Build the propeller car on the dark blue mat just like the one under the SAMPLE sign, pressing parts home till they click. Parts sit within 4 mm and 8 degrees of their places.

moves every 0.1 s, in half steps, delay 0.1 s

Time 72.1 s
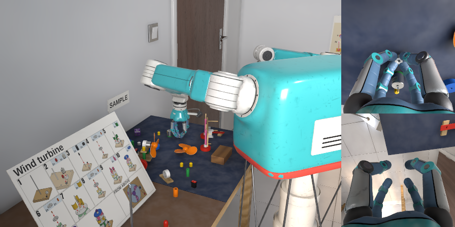C522 R589629607500600500484500599037t500475623i525500623m500525623r475500623e660588611 L504667608500600500552500415009t500513622i511500623m500490623r489500623e482580548

L500484500
L501460498
L507436498500498500500e492458494
L515420497500496500500e497446497
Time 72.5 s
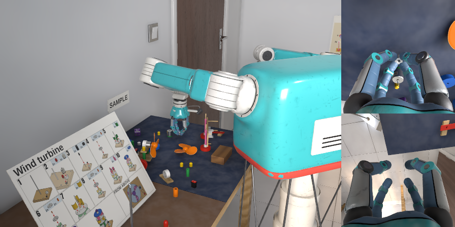C522 R589629607500600500484500599037t500475623i525500623m500525623r475500623e660588611 L504662608500600500552500415009t500513622i511500623m500490623r489500623e481578547

L524412496500492500500
L531406497500492500500
L541412495500490500500
L553426495500490500500
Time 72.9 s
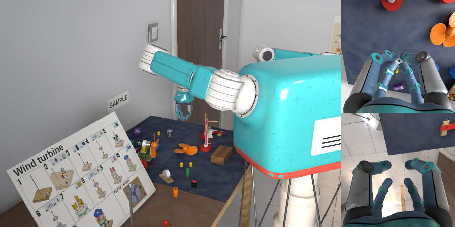C522 R589629607500600500484500599037t500475623i525500623m500525623r475500623e660588611 L509643608500600500557500418009t500513622i511500623m500490623r489500623e481566546

L569446495500490500500
L583466493500490500500
L582476492498492499500
L566476492500494497500
